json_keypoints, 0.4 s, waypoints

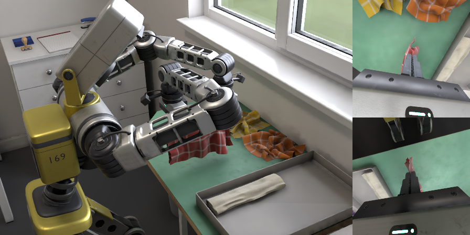R 308 -35 156, 0 0 -100, 1 100 0, 2. L 490 -34 142, 0 0 -100, 0 -100 0, 3. Base. Camera -151 -1078 875, 35 79 -50, 90 -44 -5
{"right": {"points": [308.4, -35.0, 275.8, 308.2, -46.3, 155.8, 308.3, -24.2, 155.8]}, "left": {"points": [489.7, -34.4, 261.9, 490.1, -46.0, 141.9, 490.1, -23.0, 141.9]}, "base": [0.0, 0.0, 0.000]}

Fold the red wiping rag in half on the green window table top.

{"right": {"points": [308.4, -35.1, 275.7, 308.2, -45.4, 155.7, 308.3, -25.4, 155.6]}, "left": {"points": [476.4, -30.9, 217.7, 476.6, -44.0, 97.7, 476.7, -18.1, 97.6]}}
